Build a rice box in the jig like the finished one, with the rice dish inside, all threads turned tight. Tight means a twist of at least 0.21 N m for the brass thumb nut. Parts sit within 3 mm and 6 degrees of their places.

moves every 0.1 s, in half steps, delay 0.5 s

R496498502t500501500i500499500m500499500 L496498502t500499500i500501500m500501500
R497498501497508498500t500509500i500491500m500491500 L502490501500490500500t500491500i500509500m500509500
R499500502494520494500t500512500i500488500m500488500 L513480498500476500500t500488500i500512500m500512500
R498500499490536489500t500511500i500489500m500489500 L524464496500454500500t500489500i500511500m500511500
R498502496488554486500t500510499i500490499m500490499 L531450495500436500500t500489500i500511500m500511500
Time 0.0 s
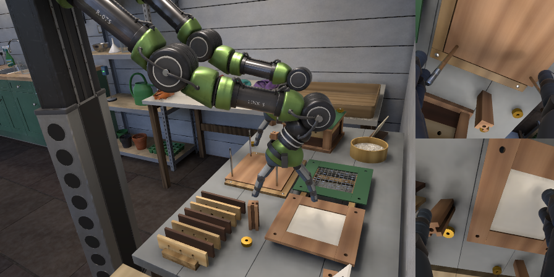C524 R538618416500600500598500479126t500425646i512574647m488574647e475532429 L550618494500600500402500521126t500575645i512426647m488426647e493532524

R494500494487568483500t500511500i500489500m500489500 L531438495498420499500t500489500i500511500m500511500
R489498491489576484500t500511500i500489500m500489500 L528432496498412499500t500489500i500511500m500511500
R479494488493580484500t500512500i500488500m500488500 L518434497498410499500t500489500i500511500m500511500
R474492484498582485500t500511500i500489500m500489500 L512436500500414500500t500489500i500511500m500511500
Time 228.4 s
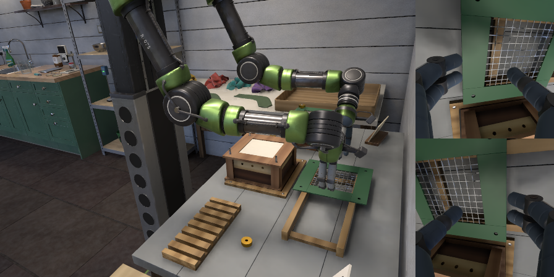C524 R575620434514596523450527418054t500464646i512535647m488535646e480558442 L595620468486596477449473418053t500536646i512466647m488466646e536559535

R497500498
hold
R498498499 L498498499
hold
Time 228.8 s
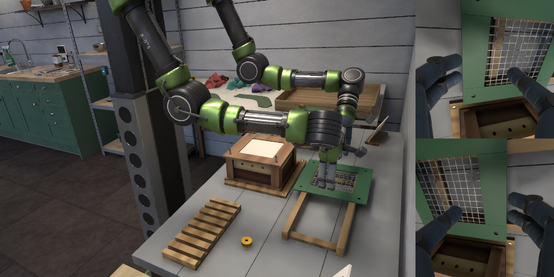C524 R575620434514596523450527418054t500464646i512535647m488535646e480558442 L596620468486596477449473418053t500536646i512466647m488466646e536559535

hold
hold
R495520504 L495520504502498501500
R495540509497500501500 L493540508
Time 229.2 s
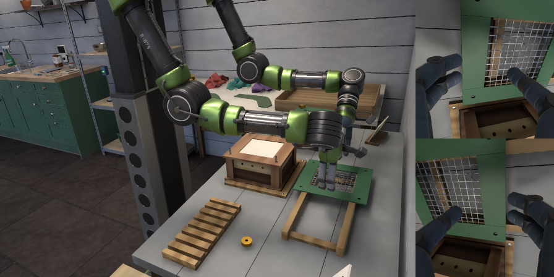C524 R575620433514596523450527418054t500464646i512535647m488535646e480558442 L596620468486596477449473418053t500536646i512466647m488466646e536559535

R495554509 L493552508
R497550505 L495550504
R500534504 L497534498
R500518507 L494516494
R504504509 L494502491
R504500512 L490498489
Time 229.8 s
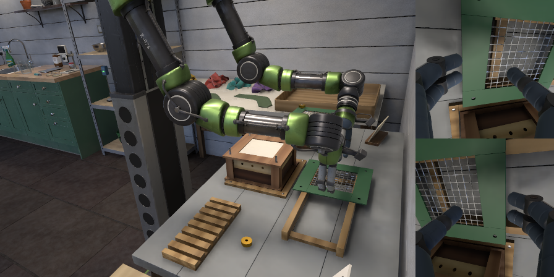C524 R574623434514596523450527418054t500464646i512535647m488535646e480558442 L595623468486596477450473417053t500536646i512466647m488466646e536559535

R504498512 L490498489
R504498512 L490498489
R504498509i500497499m500497500
L494500494i500504500m500504500
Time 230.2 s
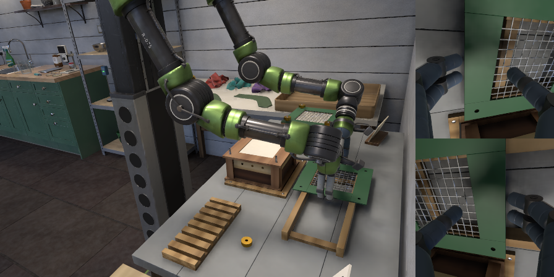C524 R575630435514597522450526418054t500464646i512535647m488535646e482557442 L595630468486596478450473417053t500536646i512466647m488466646e537558534

Ri500493499m500494500 Li500506500m500506500
Rm500492500 Li500507500m500507500
Ri500491500m500491500 Li500508499m500508500
Rm500490500 Li500509499m500509500
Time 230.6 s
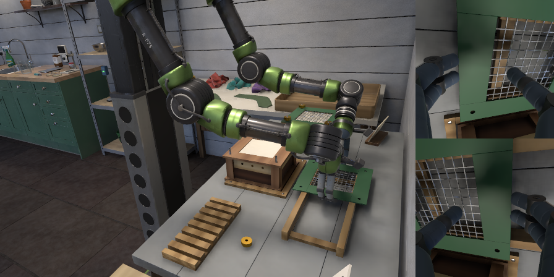C524 R576630436514597522450526418058t500464646i512539647m488539646e482557443 L594630466486597478450474417058t500536646i512461647m488461647e537558534

R501488505i500490500m500490500 L495488497i500510499m500510499
R500468507i500489499m500489499 L495468497i500511499m500511499
R500440507i500488499m500488499 L495440497
R498412508m500487499 L492414498i500512499m500512499
R490394513i500487498 L485396502i500513499m500513499
R481386519i500486498m500486498 L474386508i500514498m500514498
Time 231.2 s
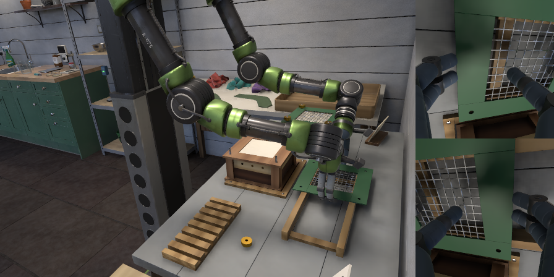C524 R576630436513597521449525417058t500464646i512539647m488539647e482557443 L594630466486597478450474417058t500536646i512461647m488461647e537558534

R465390530i500486498m500486498 L459390517i500514498m500514498
R450398540i500486498m500485498 L444398527i500515498m500515498
R432414550503500499500i500485498m500485498 L426414537m500515498
R420430559m500484498 L412430545i500515498m500516498
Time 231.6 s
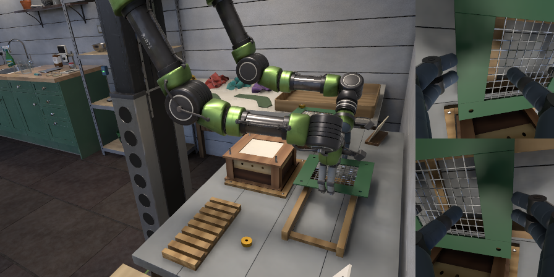C524 R576620436514597521449525418058t500464646i512539647m488539647e479559444 L594620466487597478450474417058t500536646i512461647m488461647e534560535

R409448566i500484497m500484497 L401448552i500516498
R404462570m500483497 L395462554m500517497
R401470571i500483497 L393470557i500517498
R401474571503500499500m500483497 L391474556i500517497m500518497
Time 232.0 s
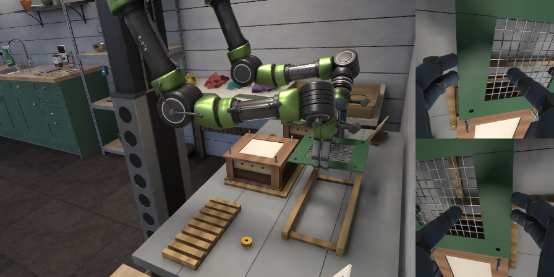C524 R569602440514597521449525418057t500464646i512538647m488538647e471562448 L588602470487597478450475417057t500536646i512462647m488462647e527562539

R401478571i500483497 L391476556498502503500i500518497
R401480571m500482497 L392480554m500519497
R408490568i500482497 L399490551i500518497
R419506561 L410506544i500519497
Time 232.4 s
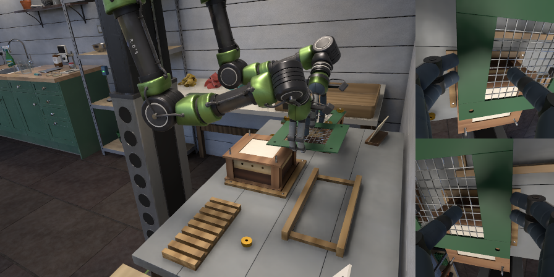C524 R554594450514597521449525418056t500464646i512537647m488537647e457565454 L573594480487597478450475417057t500536646i512462647m488462647e513565547

R438528549m500481496 L428530534m500520496
R456552539504500498500i500481497 L444554522m500521496
R472564527m500480496 L462566512i500520497
R487566518i500480497 L476566504i500520496
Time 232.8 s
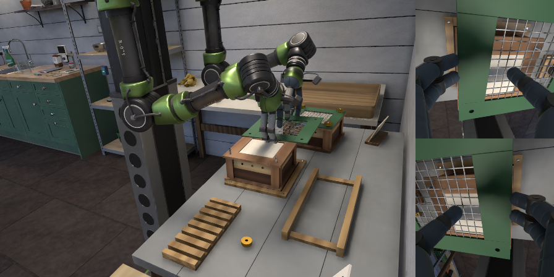C524 R537590460514597521449525418056t500464646i512537647m488537647e439565460 L556590490487597478450475417056t500536646i512463647m488462647e496565556

R497552512 L487552499i500521496m500522496
Rm500479496 L491532495
Ri500480496 Li500521496m500522496
Ri500479496
